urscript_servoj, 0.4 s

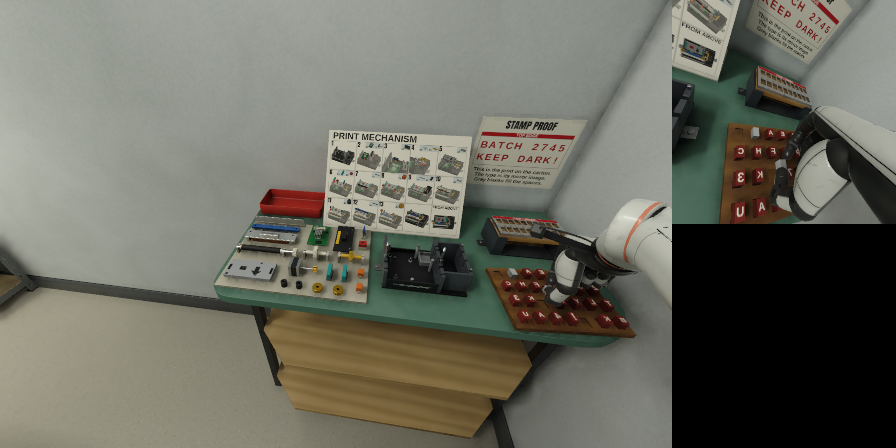R joints 23 -11 119 -8 42 -15, 534 -171 52, 0 0 -100, 94 -35 0, 6, tips 25 46 154, 25 86 156, 9 61 96, -14 57 86, -30 57 77. Torso joints 304. Base. Camera 24 180 535, 77 22 -60, 28 -96 0
servoj([0.3999, -0.1981, 2.0723, -0.1463, 0.7268, -0.2534])
rq_move(244)
set_thumb([0.025, 0.046, 0.154])
set_index([0.025, 0.086, 0.156])
set_middle([0.009, 0.061, 0.096])
set_ring([-0.014, 0.057, 0.086])
set_little([-0.030, 0.057, 0.077])
set_torso([0.304])
set_base([0.000, 0.000, 0.0000])

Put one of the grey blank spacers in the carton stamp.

servoj([0.3625, 0.0225, 1.6828, -0.2453, 1.0130, -0.2537])
rq_move(255)
set_thumb([0.025, 0.050, 0.152])
set_index([0.026, 0.082, 0.154])
set_middle([0.009, 0.062, 0.090])
set_ring([-0.015, 0.058, 0.081])
set_little([-0.030, 0.059, 0.073])
set_base([0.000, 0.000, 0.0003])
